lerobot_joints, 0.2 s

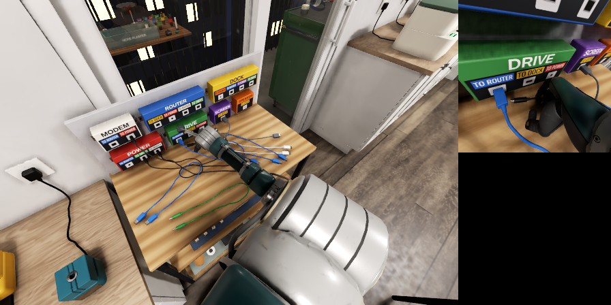R joints 7 29 3 87 8 -59 68, 566 -412 6, 33 21 -92, 50 -86 -2, 15, tips 17 27 106, 17 70 109, 7 43 74, -10 40 66, -21 39 60. Torso joints 758. Base. Head -52 52. Camera 99 -64 672, 38 -48 -79, -78 -62 0
{"j1.pos": 7.3, "j2.pos": 29.3, "j3.pos": 3.1, "j4.pos": 86.7, "j5.pos": 7.5, "j6.pos": -59.2, "j7.pos": 68.3, "grip.pos": 15, "thumb_x.pos": 17.5, "thumb_y.pos": 27.0, "thumb_z.pos": 106.2, "index_x.pos": 16.7, "index_y.pos": 70.1, "index_z.pos": 108.9, "middle_x.pos": 6.7, "middle_y.pos": 43.1, "middle_z.pos": 74.1, "ring_x.pos": -10.3, "ring_y.pos": 40.0, "ring_z.pos": 66.4, "little_x.pos": -21.5, "little_y.pos": 39.3, "little_z.pos": 59.8, "t1.pos": 757.6, "forward.pos": 0.0, "left.pos": 0.0, "turn_left.pos": 0.0, "pan.pos": -51.6, "tilt.pos": 51.6}

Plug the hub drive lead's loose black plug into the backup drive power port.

{"j1.pos": 10.1, "j2.pos": 27.1, "j3.pos": 2.5, "j4.pos": 85.9, "j5.pos": 0.4, "j6.pos": -65.1, "j7.pos": 72.7, "grip.pos": 16, "thumb_x.pos": 17.4, "thumb_y.pos": 26.8, "thumb_z.pos": 106.3, "index_x.pos": 16.7, "index_y.pos": 71.1, "index_z.pos": 107.9, "middle_x.pos": 6.6, "middle_y.pos": 43.1, "middle_z.pos": 74.2, "ring_x.pos": -10.4, "ring_y.pos": 40.0, "ring_z.pos": 66.5, "little_x.pos": -21.2, "little_y.pos": 39.3, "little_z.pos": 59.9, "t1.pos": 757.6, "forward.pos": 0.1, "left.pos": -0.1, "turn_left.pos": 0.0, "pan.pos": -51.6, "tilt.pos": 51.6}
